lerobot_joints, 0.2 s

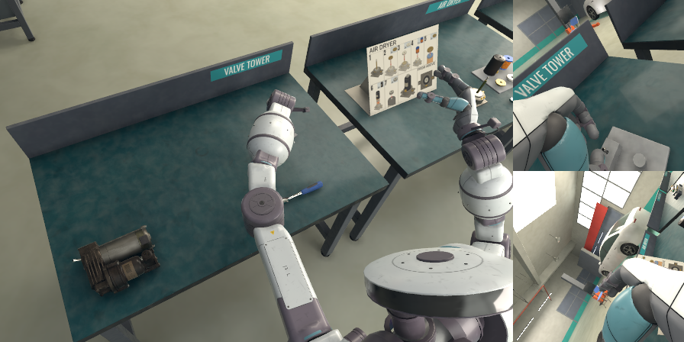R joints 34 50 50 141 32 -67 120, 561 -552 447, 96 27 10, 27 -96 4, 119, tips 21 -14 152, 30 130 154, 6 130 155. L joints 122 -12 -85 37 66 -56 27, 970 -305 51, 1 1 -100, -89 45 0, 8, tips 24 -38 133, 26 -79 136, 9 -54 93. Torso joints 280. Base. Camera 209 401 1134, 45 -37 -81, -58 -81 5
{"right_j1.pos": 33.5, "right_j2.pos": 50.4, "right_j3.pos": 50.3, "right_j4.pos": 141.2, "right_j5.pos": 31.8, "right_j6.pos": -67.1, "right_j7.pos": 120.0, "right_grip.pos": 100, "right_thumb_x.pos": 21.3, "right_thumb_y.pos": -13.6, "right_thumb_z.pos": 151.9, "right_index_x.pos": 29.9, "right_index_y.pos": 129.6, "right_index_z.pos": 153.6, "right_middle_x.pos": 5.7, "right_middle_y.pos": 130.3, "right_middle_z.pos": 154.5, "left_j1.pos": 121.9, "left_j2.pos": -12.3, "left_j3.pos": -85.0, "left_j4.pos": 36.8, "left_j5.pos": 66.5, "left_j6.pos": -56.2, "left_j7.pos": 26.7, "left_grip.pos": 7, "left_thumb_x.pos": 24.1, "left_thumb_y.pos": -37.8, "left_thumb_z.pos": 133.2, "left_index_x.pos": 26.0, "left_index_y.pos": -78.6, "left_index_z.pos": 135.7, "left_middle_x.pos": 8.6, "left_middle_y.pos": -54.4, "left_middle_z.pos": 92.8, "t1.pos": 280.2, "forward.pos": 0.0, "left.pos": 0.0, "turn_left.pos": 0.0}

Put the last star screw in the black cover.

{"right_j1.pos": 33.5, "right_j2.pos": 50.4, "right_j3.pos": 50.3, "right_j4.pos": 141.2, "right_j5.pos": 31.8, "right_j6.pos": -67.1, "right_j7.pos": 120.0, "right_grip.pos": 100, "right_thumb_x.pos": 21.2, "right_thumb_y.pos": -13.5, "right_thumb_z.pos": 151.9, "right_index_x.pos": 30.0, "right_index_y.pos": 129.5, "right_index_z.pos": 153.6, "right_middle_x.pos": 5.7, "right_middle_y.pos": 130.2, "right_middle_z.pos": 154.5, "left_j1.pos": 121.2, "left_j2.pos": -12.6, "left_j3.pos": -85.1, "left_j4.pos": 36.3, "left_j5.pos": 65.9, "left_j6.pos": -55.6, "left_j7.pos": 26.9, "left_grip.pos": 7, "left_thumb_x.pos": 24.2, "left_thumb_y.pos": -37.0, "left_thumb_z.pos": 133.2, "left_index_x.pos": 25.8, "left_index_y.pos": -78.5, "left_index_z.pos": 135.6, "left_middle_x.pos": 8.6, "left_middle_y.pos": -54.5, "left_middle_z.pos": 93.0, "t1.pos": 280.2, "forward.pos": 0.1, "left.pos": 0.1, "turn_left.pos": 0.0}
